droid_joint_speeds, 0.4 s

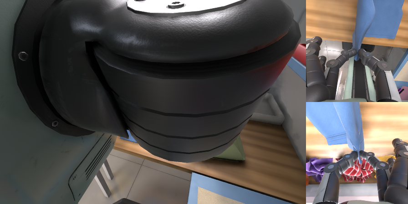R joints 103 -8 -116 57 -73 25 66, 612 43 128, 1 -1 -100, 1 100 -1, 0, tips 0 -6 145, 23 78 145, 0 10 149, -23 78 145. L joints 122 19 -101 136 -68 20 -63, 330 48 210, 1 0 -100, -1 -100 0, 0, tips 0 10 146, 23 -78 145, 0 -7 148, -23 -78 145. Torso joints 677. Base. Camera -34 -247 482, 77 27 -58, 30 -95 -5

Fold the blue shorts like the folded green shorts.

[0.00, 0.00, 0.00, 0.00, 0.00, 0.00, 0.00, 1.00, 0.000, 0.000, 0.000, 0.000, 0.000, 0.000, 0.000, 0.000, 0.000, 0.000, 0.000, 0.000, 0.00, 0.00, 0.00, 0.00, 0.00, 0.00, 0.00, 1.00, 0.000, 0.000, 0.000, 0.000, 0.000, 0.000, 0.000, 0.000, 0.000, 0.000, 0.000, 0.000, 0.000, 0.000, 0.000, 0.000]
